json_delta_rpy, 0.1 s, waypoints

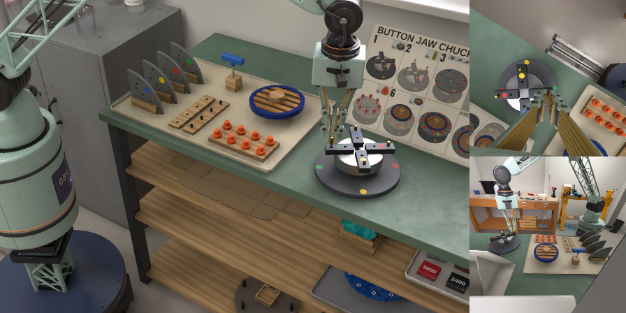R 924 -83 129, -1 0 -100, -99 14 1, 6. Base. Camera 778 -1314 1025, -7 78 -62, 100 6 -4

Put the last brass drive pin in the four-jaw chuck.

{"arm": {"position": {"x": 0.0, "y": 0.0, "z": -14.0}, "rotation": {"roll": -0.1, "pitch": -0.2, "yaw": 0.0}, "grip": 0.00}, "base": {"forward": 0.1, "left": -0.1, "turn_left": 0.0}}
